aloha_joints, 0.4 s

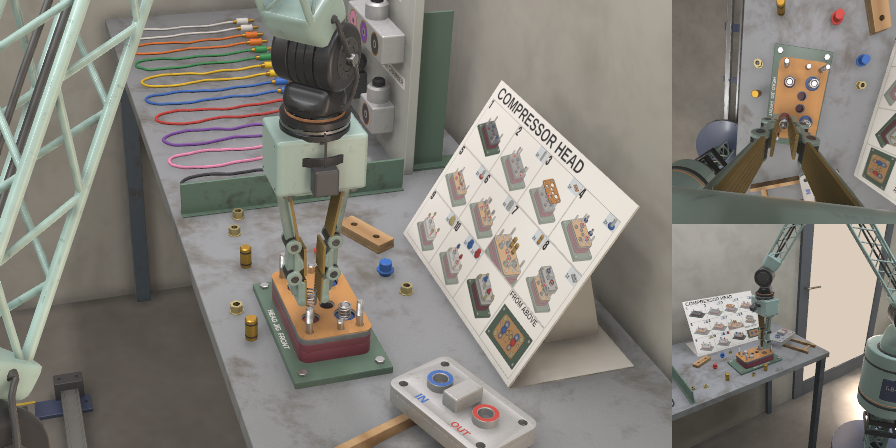R joints 85 32 119 1 29 -45, 91 -650 109, 1 0 -100, -65 -76 0, 18. Torso joints 99. Base. Camera -591 392 930, 45 -74 -50, -84 -54 3
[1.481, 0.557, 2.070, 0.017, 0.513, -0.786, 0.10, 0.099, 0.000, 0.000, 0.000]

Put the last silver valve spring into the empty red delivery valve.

[1.477, 0.562, 2.069, 0.001, 0.513, -0.769, 0.09, 0.099, 0.000, 0.000, 0.000]
